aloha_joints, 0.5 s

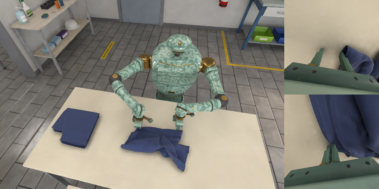R joints 110 41 -103 91 -115 96 -67, 576 -227 29, 0 0 -100, 100 -4 0, 4. L joints 93 19 -82 93 116 -116 22, 525 49 14, 1 1 -100, 100 0 1, 50. Torso joints 194. Base. Camera 1198 -98 1106, -65 -11 -75, -13 99 -3
[1.617, 0.328, -1.435, 1.628, 2.031, -2.027, 0.379, 0.45, 1.925, 0.716, -1.800, 1.592, -2.012, 1.669, -1.170, 0.03, 0.194, 0.000, 0.000, 0.000]

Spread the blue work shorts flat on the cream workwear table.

[1.612, 0.327, -1.435, 1.621, 2.032, -2.026, 0.374, 0.45, 1.931, 0.733, -1.810, 1.571, -2.004, 1.673, -1.226, 0.01, 0.194, 0.000, 0.000, 0.000]
